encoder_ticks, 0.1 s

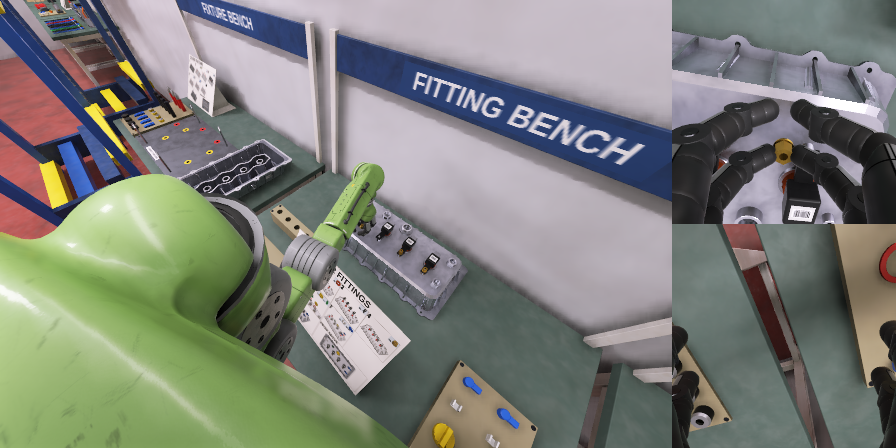R joints 77 -54 96 68 126 140 -16, 147 -494 167, 0 0 -100, 42 91 0, 126, tips 18 -74 147, 18 74 147, -18 74 147, -18 -74 147. L joints 10 -6 80 22 40 -119 -58, 537 280 121, 0 1 -100, -3 100 1, 7, tips 19 12 147, 18 -11 147, -18 -12 147, -18 12 147. Torso joints 841. Base. Head 38 53. Camera 90 45 806, 47 37 -80, 61 -79 0
2930,1432,3135,2819,3482,3642,1862,126,18,-74,147,18,74,147,-18,74,147,-18,-74,147,2162,1985,2953,2303,2498,699,1388,7,19,12,147,18,-11,147,-18,-12,147,-18,12,147,841,0,0,2048,2479,2651

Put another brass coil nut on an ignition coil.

2930,1433,3135,2818,3482,3642,1861,126,18,-74,147,18,74,147,-18,74,147,-18,-74,147,2097,2009,2941,2292,2500,696,1381,7,19,11,147,18,-11,147,-18,-3,144,-18,3,144,841,0,0,2048,2478,2651
